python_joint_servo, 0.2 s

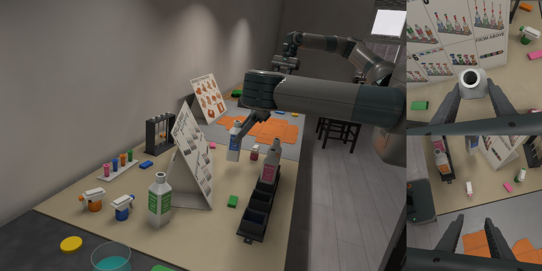R joints 136 69 -126 113 -63 74 150, 527 -360 314, 13 32 -94, 93 -38 0, 47. L joints 92 14 -97 112 -120 94 -69, 612 0 168, 49 10 -86, 21 -98 1, 54. Torso joints 749. Base. Camera 396 1033 563, 31 -88 -36, -93 -36 9
right.servo_j([2.380, 1.202, -2.198, 1.970, -1.099, 1.286, 2.620])
right.gripper.move(0.047)
left.servo_j([1.601, 0.248, -1.690, 1.955, -2.086, 1.633, -1.209])
left.gripper.move(0.054)
torso.move(0.749)
base.move(0.000, 0.000, 0.000)

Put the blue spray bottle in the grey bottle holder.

right.servo_j([2.382, 1.201, -2.196, 1.969, -1.098, 1.289, 2.620])
left.servo_j([1.644, 0.332, -1.719, 2.077, -1.956, 1.786, -0.841])
left.gripper.move(0.050)
torso.move(0.747)
